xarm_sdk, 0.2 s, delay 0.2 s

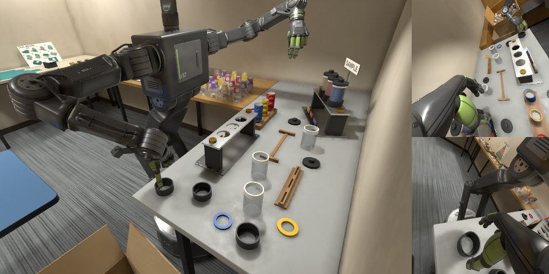R 207 -338 83, 0 -1 -100, -69 72 -1, 85, tips 15 -3 124, 24 97 125, 6 97 125, -10 40 66, -21 39 60. L 400 371 367, 0 -1 -100, -47 88 -1, 46, tips 15 -16 124, 24 -77 126, 6 -77 125, -10 -41 66, -22 -39 60. Base. Camera 683 -686 573, -52 68 -53, 81 58 -6
right.set_servo_cartesian([207.0, -338.2, 82.7, -179.6, -0.2, -136.2])
right.set_gripper_position(752)
right.move_thumb(14.7, -3.1, 124.4)
right.move_index(24.1, 96.8, 125.1)
right.move_middle(6.3, 96.9, 125.2)
right.move_ring(-9.7, 39.8, 66.1)
right.move_little(-20.9, 39.4, 59.8)
left.set_servo_cartesian([399.7, 370.7, 367.2, -179.6, 0.0, -152.2])
left.set_gripper_position(411)
left.move_thumb(15.3, -15.8, 124.4)
left.move_index(24.2, -77.2, 125.6)
left.move_middle(6.1, -77.4, 125.4)
left.move_ring(-9.9, -40.6, 65.8)
left.move_little(-21.5, -38.8, 59.6)
base.move(0.0, 0.0, 0.0)

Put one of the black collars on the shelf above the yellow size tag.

right.set_servo_cartesian([210.2, -335.2, 45.2, -179.7, -0.1, -136.3])
right.move_thumb(14.8, -3.0, 124.5)
right.move_index(24.0, 97.0, 125.1)
right.move_middle(6.3, 97.1, 125.2)
right.move_ring(-9.7, 39.8, 66.0)
right.move_little(-20.7, 39.4, 59.9)
left.set_servo_cartesian([399.9, 370.8, 367.0, -179.6, 0.0, -152.2])
left.set_gripper_position(414)
left.move_thumb(15.5, -15.5, 124.5)
left.move_index(24.2, -77.3, 125.6)
left.move_ring(-10.0, -40.7, 65.8)
left.move_little(-21.1, -39.3, 59.2)
base.move(0.1, 0.1, 0.0)
